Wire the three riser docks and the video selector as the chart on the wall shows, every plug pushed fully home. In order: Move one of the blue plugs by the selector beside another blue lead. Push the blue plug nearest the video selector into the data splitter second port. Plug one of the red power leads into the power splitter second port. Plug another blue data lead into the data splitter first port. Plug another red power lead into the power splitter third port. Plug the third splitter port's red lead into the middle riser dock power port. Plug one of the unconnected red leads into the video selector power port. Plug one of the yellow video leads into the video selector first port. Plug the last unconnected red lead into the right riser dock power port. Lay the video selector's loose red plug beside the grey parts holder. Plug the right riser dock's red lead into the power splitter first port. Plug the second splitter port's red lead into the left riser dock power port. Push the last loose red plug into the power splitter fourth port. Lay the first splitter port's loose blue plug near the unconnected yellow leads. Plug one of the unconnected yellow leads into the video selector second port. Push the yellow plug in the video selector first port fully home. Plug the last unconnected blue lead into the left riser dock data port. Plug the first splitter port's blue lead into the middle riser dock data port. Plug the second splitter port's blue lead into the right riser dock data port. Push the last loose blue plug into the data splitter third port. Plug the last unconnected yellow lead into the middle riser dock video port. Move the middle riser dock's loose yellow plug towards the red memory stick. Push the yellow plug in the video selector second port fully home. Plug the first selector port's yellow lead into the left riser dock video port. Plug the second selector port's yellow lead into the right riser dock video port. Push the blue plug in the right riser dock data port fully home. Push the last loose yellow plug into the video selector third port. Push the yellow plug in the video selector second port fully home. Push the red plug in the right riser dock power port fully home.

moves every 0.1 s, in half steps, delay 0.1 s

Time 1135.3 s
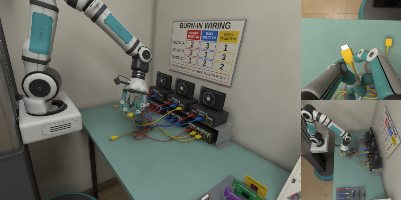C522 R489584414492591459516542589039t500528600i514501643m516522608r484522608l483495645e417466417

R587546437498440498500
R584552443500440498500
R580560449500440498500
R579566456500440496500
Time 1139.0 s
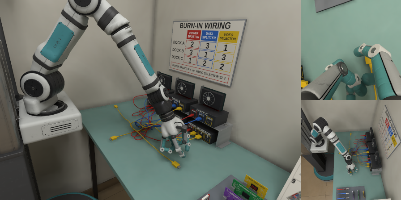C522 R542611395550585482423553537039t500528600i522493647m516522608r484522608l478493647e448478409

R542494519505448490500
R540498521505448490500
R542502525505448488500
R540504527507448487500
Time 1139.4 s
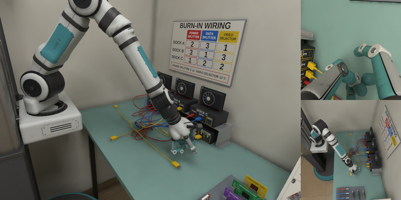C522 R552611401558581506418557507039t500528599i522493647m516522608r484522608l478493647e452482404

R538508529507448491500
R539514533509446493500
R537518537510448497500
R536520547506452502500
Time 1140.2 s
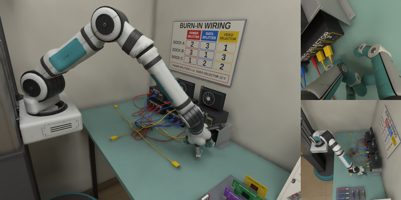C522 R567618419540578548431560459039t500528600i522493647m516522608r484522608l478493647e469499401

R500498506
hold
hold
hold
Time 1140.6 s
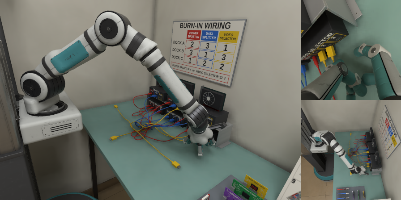C522 R568618421537579549432559457039t500528599i522493647m516522608r484522608l478493647e470500401

hold
R498498502
hold
R496498502
hold
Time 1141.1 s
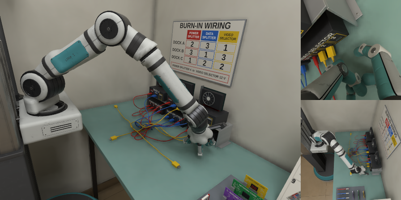C522 R568618421537579549432559457039t500528600i522493647m516522608r484522608l478493647e470500401

hold
hold
Ri496501500l504501500
hold
hold
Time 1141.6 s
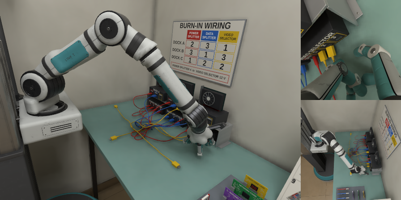C522 R568618421537579549432559457039t500528600i519494647m516522608r484522608l481494647e470500401

Rl502501500
hold
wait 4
R486502529
R474508556
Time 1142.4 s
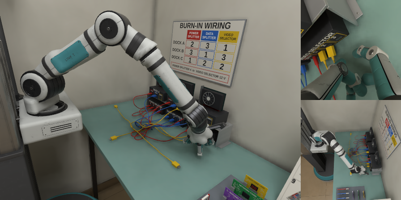C522 R567618422537579549432559457039t500528599i518494647m516522608r484522608l483494647e470499402

R471506564
R474504554
R483508533
R493512515
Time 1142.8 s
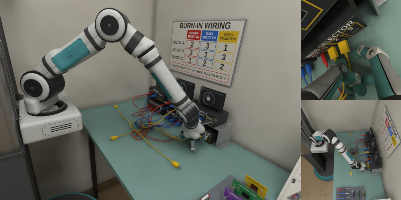C522 R562620434537579549432559457039t500528600i518494647m516522608r484522608l483494647e468497408

R503512508500500498500
R506508506
hold
hold
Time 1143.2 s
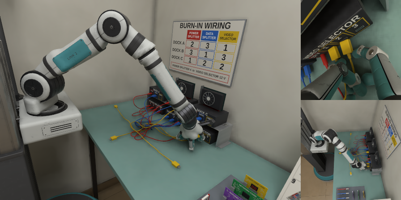C522 R563623436538578549432560457039t500528599i518494647m516522608r484522608l483495647e470499408

hold
hold
R498498500498510500500
R496500500498518500500
R496498502500514500500
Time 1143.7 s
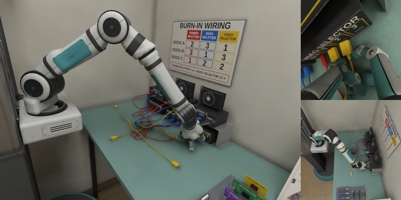C522 R563623436540579547430559460039t500528600i518494647m516522608r484522608l483495647e469498409

hold
hold
hold
Ri491503499l510503499
hold
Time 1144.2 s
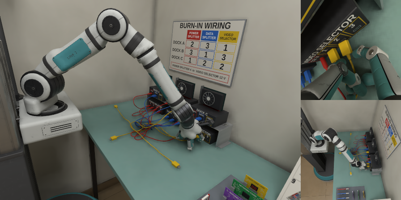C522 R563623436542579545428559463039t500528599i517494647m516522608r484522608l483495647e469497410

Ri490503498l511503497
Ri489504497l509503496
R498500500i488504496l514504493
Ri486504494l516503491
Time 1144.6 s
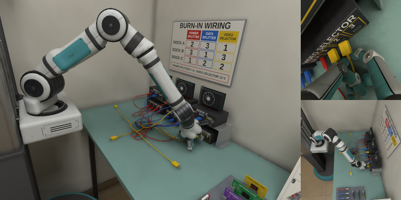C522 R563623436542579545429560463039t500528600i513497649m516522608r484522608l490498647e469497410

Rl518503490
Rl519502487
Rl520501487
Rl518500487
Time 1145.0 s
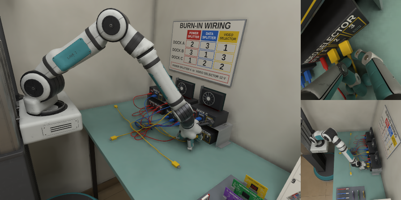C522 R563623436542579545429560463039t500528599i514497650m516522608r484522608l495499645e469497410

hold
hold
Ri508494501l491497501
Ri508493501l490500501
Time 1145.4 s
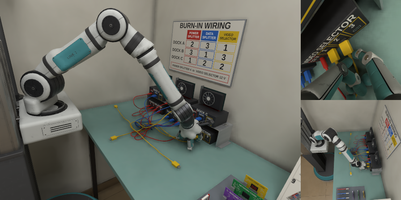C522 R563623436542579545428559463039t500528600i511498649m516522608r484522608l502498640e469497410

Ri508495501l487499504
Ri509495500l483498507
Ri503500498l482496508
Ri498502497l493497504
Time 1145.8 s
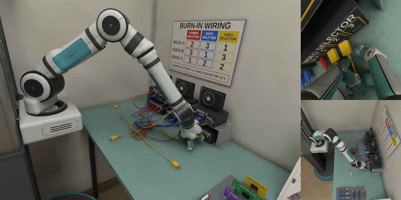C522 R563623436542579545428559463039t500528599i521492649m516522608r484522608l485497645e469498410

Rl501499500
Rl505500498
hold
hold
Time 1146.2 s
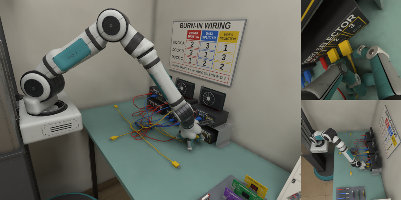C522 R563623436542579545428559463039t500528600i518494646m516522608r484522608l483495647e469498410

R498498500489506491500l501500500
R496498500479510486500
R492498501483508489500
hold
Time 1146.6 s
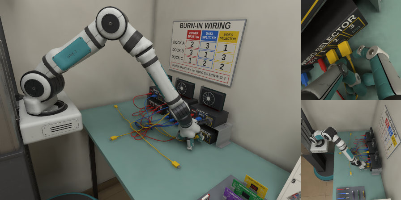C522 R563623436549579536431560461039t500528599i518494646m516522608r484522608l484495647e467495412

hold
hold
R500500502
R502502502
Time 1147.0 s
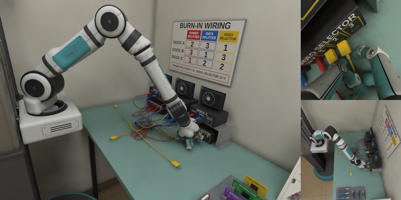C522 R562623436550579535431561461039t500528599i518494646m516522608r484522608l484495647e467495413

hold
hold
hold
Ri491503499l510503498
hold
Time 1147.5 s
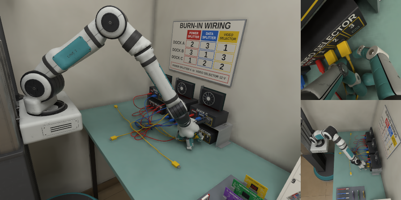C522 R563624436550579535431561461039t500528599i518494646m516522608r484522608l485495647e467495413

Ri490503499l510503497
Ri491503498l510504496
Ri489503496l512505495
Ri486504493l513505494
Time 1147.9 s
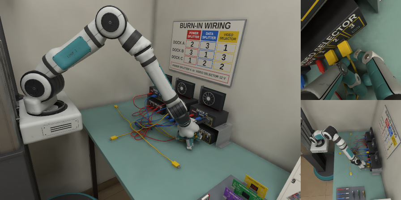C522 R563624436550579535431561461039t500528599i510498647m516522608r484522608l491498647e467495413

Ri483504491l516504490
Ri480503487l518504488
Ri480502487l518502488
Ri480500487l518501488
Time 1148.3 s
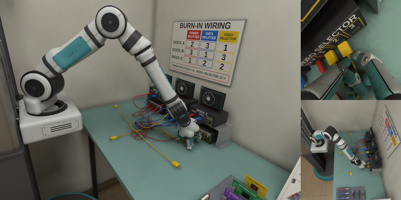C522 R563624436550579535431561461039t500528599i509498647m516522608r484522608l491498647e467495413

hold
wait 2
R502494500
R506492500
R510490499500492500500
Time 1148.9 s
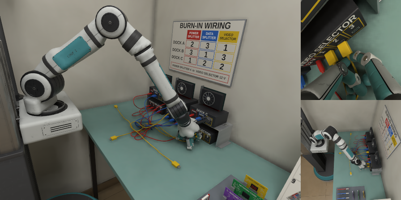C522 R563623436550579535431561461039t500528600i508499647m516522608r484522608l491499647e467495413

R512490499500486500500
R510492499500490500500
hold
hold
